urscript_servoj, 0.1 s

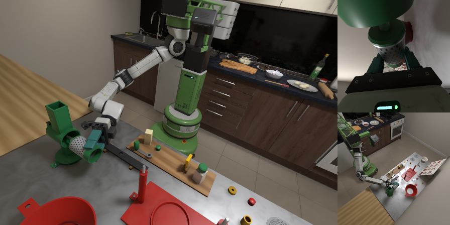R joints 41 54 -75 81 -144 12 107, 1039 147 110, 86 50 -8, -9 -1 -100, 55. Torso joints 381. Base. Camera 1241 504 547, -74 -38 -56, -53 83 14
servoj([0.7079, 0.9431, -1.3066, 1.4086, -2.5051, 0.2035, 1.8742])
rq_move(107)
set_torso([0.381])
set_base([0.000, 0.000, 0.0000])

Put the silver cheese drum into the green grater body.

servoj([0.7401, 0.9733, -1.3526, 1.3958, -2.4307, 0.1667, 1.8382])
rq_move(133)
set_base([0.000, 0.000, 0.0002])
